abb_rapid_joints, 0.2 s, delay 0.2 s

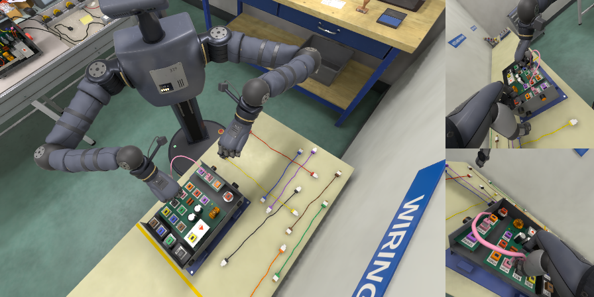R joints 78 45 -74 116 63 -69 40, 520 -93 139, 0 4 -100, 85 53 2, 0, tips 15 39 125, 16 53 126, 6 45 62, -10 43 56, -22 42 51. L joints 88 54 -67 117 94 -72 8, 468 128 235, 0 -1 -100, -55 84 -1, 32, tips 15 -15 124, 15 -79 125, 7 -44 74, -10 -40 66, -21 -39 59. Torso joints 651. Base. Camera 762 62 862, -44 6 -90, 30 95 -8
T_ROB_R: MoveAbsJ [78.1,45.5,-74.3,116.1,63.1,-68.7,40.0], vmax, fine, tool0;
T_ROB_R: g_MoveTo 0.0;
T_ROB_R: Set_thumb [15.4,38.7,124.8];
T_ROB_R: Set_index [16.4,52.8,125.9];
T_ROB_R: Set_middle [6.3,44.9,62.5];
T_ROB_R: Set_ring [-10.0,43.1,55.8];
T_ROB_R: Set_little [-21.7,41.6,51.0];
T_ROB_L: MoveAbsJ [87.7,53.7,-66.9,117.0,94.1,-72.3,7.6], vmax, fine, tool0;
T_ROB_L: g_MoveTo 32.0;
T_ROB_L: Set_thumb [14.8,-14.6,124.3];
T_ROB_L: Set_index [15.1,-79.3,125.5];
T_ROB_L: Set_middle [6.6,-43.9,73.7];
T_ROB_L: Set_ring [-9.8,-40.2,66.0];
T_ROB_L: Set_little [-21.1,-39.2,59.3];
Set_torso [650.8];
Set_base [0.0,0.0,0.0];

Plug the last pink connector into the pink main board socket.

T_ROB_R: MoveAbsJ [75.4,47.2,-74.0,116.3,62.9,-64.1,38.1], vmax, fine, tool0;
T_ROB_R: Set_thumb [16.4,52.3,120.3];
T_ROB_R: Set_index [18.6,39.3,121.5];
T_ROB_R: Set_middle [6.3,44.9,62.8];
T_ROB_R: Set_ring [-10.0,42.7,55.7];
T_ROB_R: Set_little [-21.3,41.6,51.2];
T_ROB_L: MoveAbsJ [84.5,51.9,-68.9,108.9,84.8,-68.2,14.4], vmax, fine, tool0;
T_ROB_L: g_MoveTo 32.6;
T_ROB_L: Set_thumb [14.8,-13.8,124.6];
T_ROB_L: Set_index [15.2,-79.3,125.5];
T_ROB_L: Set_middle [6.6,-44.0,73.5];
T_ROB_L: Set_ring [-9.9,-40.1,66.0];
T_ROB_L: Set_little [-20.7,-39.2,59.4];
